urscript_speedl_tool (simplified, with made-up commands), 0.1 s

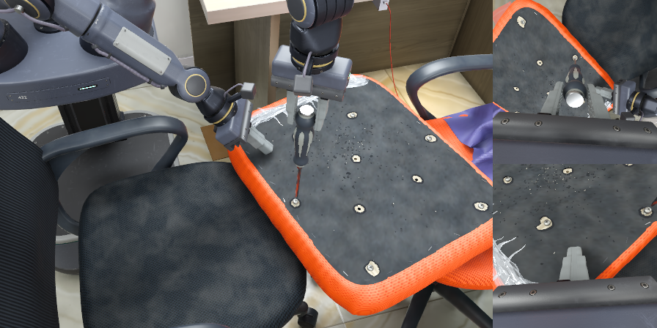R 39 817 737, 68 73 -9, -13 0 -99, 0. L 95 595 600, 0 100 0, -94 0 34, 35. Camera 1470, 0 76 65, 100 0 0

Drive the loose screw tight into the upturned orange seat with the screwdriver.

right: speedl(in_tool([0.000, 0.000, 0.000, 0.00, 0.00, 0.00]), a=5)
right: rq_move(255)
left: speedl(in_tool([-0.001, 0.001, 0.043, 0.00, 0.00, -0.51]), a=5)
left: rq_move(195)
